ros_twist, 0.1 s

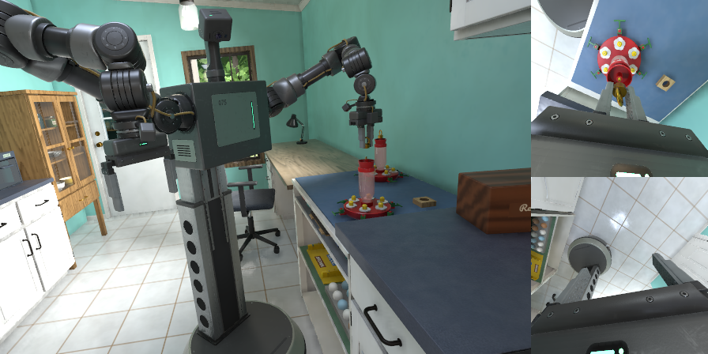R 316 -471 310, 0 0 -100, 0 -100 0, 110. L 463 305 281, 0 0 -100, 46 89 0, 23. Base. Camera 893 -768 481, -63 73 -25, 77 63 -10

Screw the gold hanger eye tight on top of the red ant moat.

right_twist: {linear: {x: 0.000, y: 0.000, z: 0.000}, angular: {x: 0.00, y: 0.00, z: 0.00}}
right_gripper: {position: 0.110}
left_twist: {linear: {x: 0.007, y: -0.002, z: -0.012}, angular: {x: 0.00, y: 0.00, z: 0.00}}
left_gripper: {position: 0.014}
cmd_vel: {linear: {x: 0.000, y: 0.000}, angular: {z: 0.00}}
